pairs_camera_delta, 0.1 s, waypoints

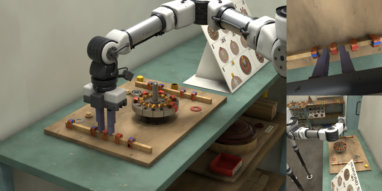R -102 89 1313, 0 92 40, 85 21 -49, 22. Base. Camera 656, 0 -92 -40

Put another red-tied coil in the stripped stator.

position x=+0 y=-1 z=-1 rotation rx=+0.0 ry=+0.4 rz=+0.2 grip=-22 | base forward=+0 left=+0 turn_left=+0.0
